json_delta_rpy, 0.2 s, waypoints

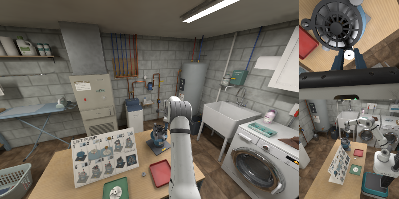R 647 -247 209, 0 1 -100, 82 -57 0, 24. Base. Camera 13 120 780, 87 -29 -39, -32 -95 0

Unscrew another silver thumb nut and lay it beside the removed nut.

{"arm": {"position": {"x": -1.3, "y": -1.5, "z": 3.7}, "rotation": {"roll": -0.7, "pitch": -0.1, "yaw": 29.0}, "grip": 0.00}, "base": {"forward": 0.0, "left": 0.1, "turn_left": 0.0}}
